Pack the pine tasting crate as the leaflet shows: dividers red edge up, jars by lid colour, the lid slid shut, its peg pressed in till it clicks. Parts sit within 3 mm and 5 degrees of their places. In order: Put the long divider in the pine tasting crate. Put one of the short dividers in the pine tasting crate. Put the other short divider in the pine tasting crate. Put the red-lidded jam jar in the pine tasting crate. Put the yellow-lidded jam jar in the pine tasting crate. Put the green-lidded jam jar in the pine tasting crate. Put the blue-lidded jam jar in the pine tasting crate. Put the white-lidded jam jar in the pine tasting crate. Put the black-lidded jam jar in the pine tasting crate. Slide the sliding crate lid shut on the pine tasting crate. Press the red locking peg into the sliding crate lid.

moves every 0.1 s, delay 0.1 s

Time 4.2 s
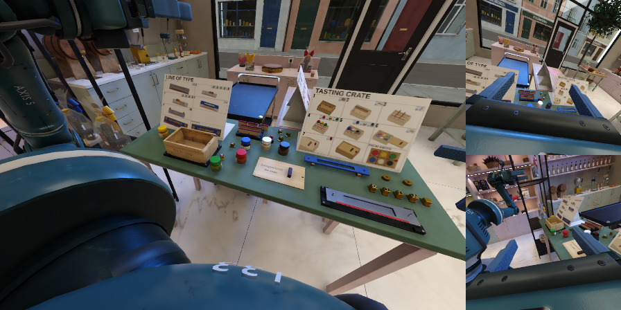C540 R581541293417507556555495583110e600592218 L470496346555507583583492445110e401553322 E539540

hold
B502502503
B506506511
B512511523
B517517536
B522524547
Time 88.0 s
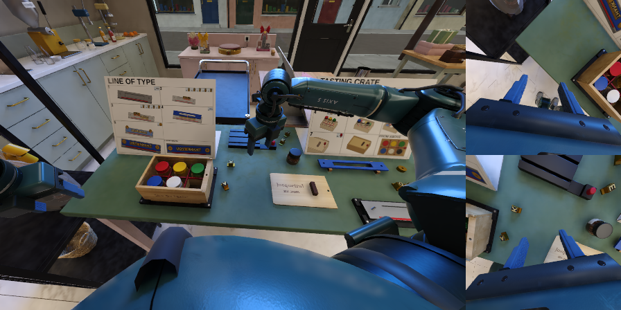C545 R524589348496599511585498552062e596539319 L400583297485595527588500548062e366545222 E481546

R552501518496493498500
R553502519496493497500e521494481
R551504518496493497500e517495483
R544510516496494498500
R536517512497495498500
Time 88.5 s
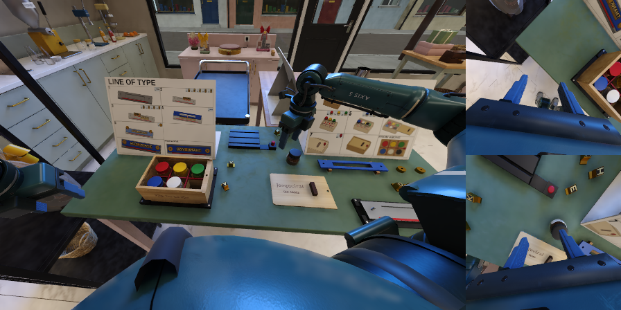C545 R551591357498600503578500562062e608538308 L400583297485595527588500548062e366545222 E481546

R522518508498497499500
R509514503
R501508500
hold
hold
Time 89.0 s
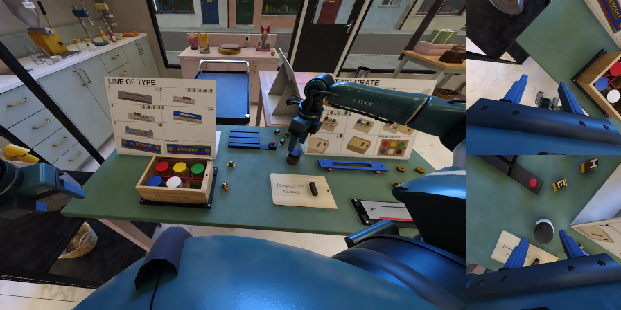C545 R559598360499600500576501565062e611540306 L400583297485595527588500548062e366546222 E481546

hold
R500503500500499499500
R500507499
R500512499
R500515499
R500513500
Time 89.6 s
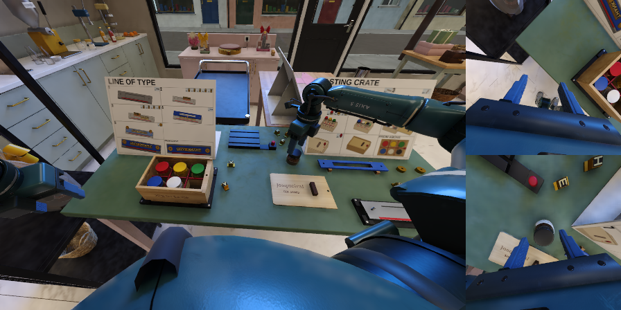C545 R559601360500600500575500566062e611541306 L400583297485595527588500548062e366546222 E481546

R500509500
hold
hold
R500500500
R500500500501500500460
R500501500500500500460
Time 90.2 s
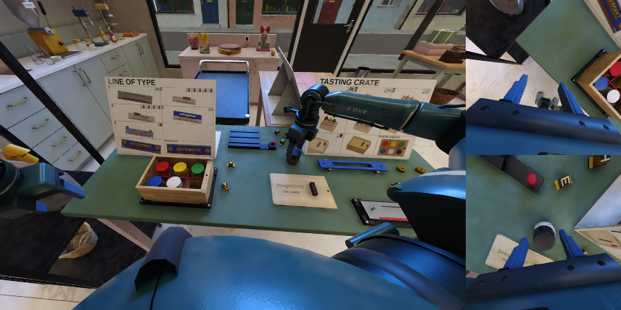C545 R559604360500600500575500566062e610542306 L400583297485595527588500548062e366546222 E481546

R500501500500500500460
R500500500500500500460
R500500500500500500460
R500500500500500500490
R500500500500500500490
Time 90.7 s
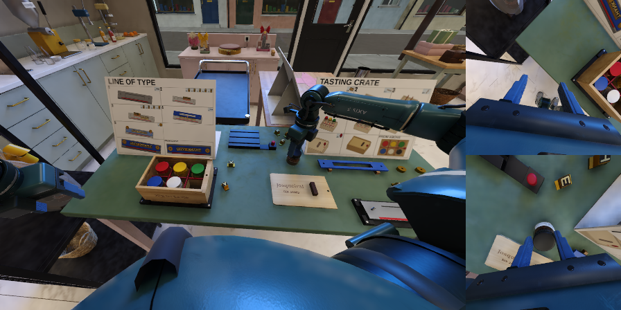C545 R559605360500600500575500566043e610542306 L400583297485595527588500548062e366546222 E481546

R500500500500500500490
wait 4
R500494500
R500486500
R499471500
R497460499
R490454496
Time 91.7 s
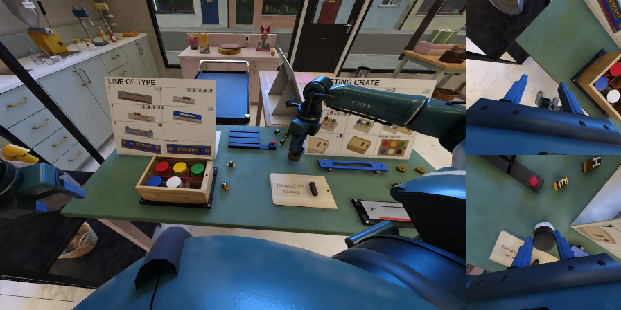C545 R559597360500600500576500566043e611540306 L400583297485595527588500548062e366546222 E481546

R480456492
R467467487
R456480482e482492517
R451493479500500500500
R449498479
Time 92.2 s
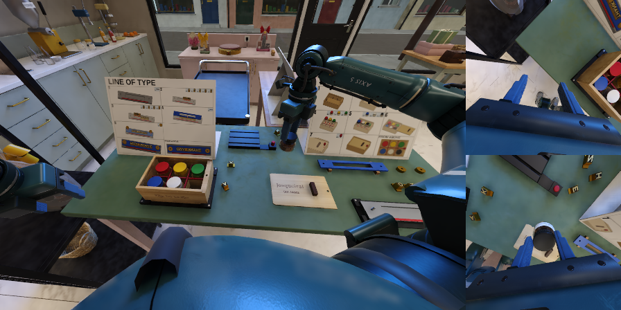C545 R543580353501600500575499566043e606537311 L401583297485595527588500548062e366546222 E481546

R448501479
R448500479
R449500479
R450500479e464497520
R449500479500500501500e460496519
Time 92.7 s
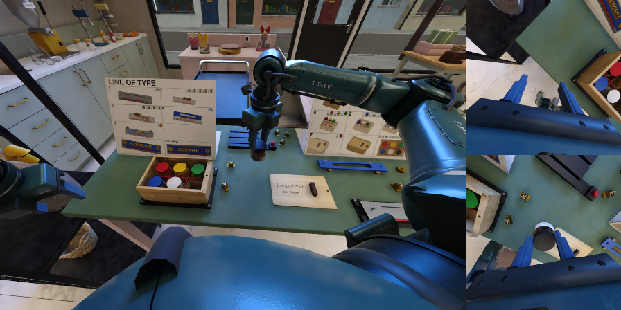C545 R516581342500600500576500566043e590536323 L400584297485595527588500548062e366546222 E481546

R449500479e457497517
R449500479e454498515
R449500478
R450500479
R450500479
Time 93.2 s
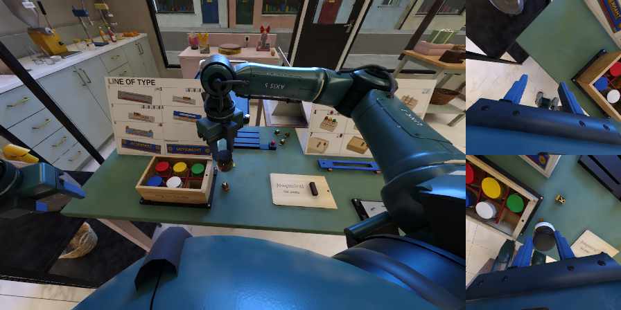C545 R490580331500600500576500566043e567534332 L400583297485595527588500548062e366546222 E481546

R453500480
R459500483
R470500488
R481500492
hold
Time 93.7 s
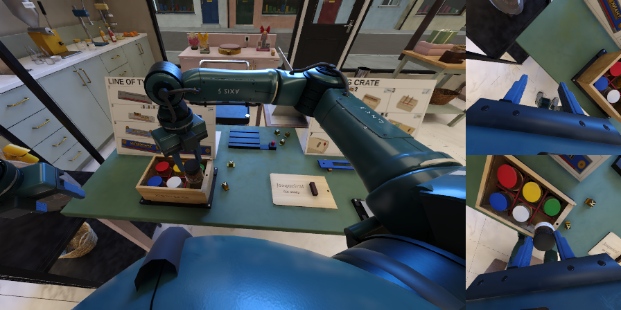C545 R469581323500600500576500566043e544534333 L401583297485595527588500548062e366546222 E481546

R498499499
hold
hold
R500506500
R499514500
R500524500
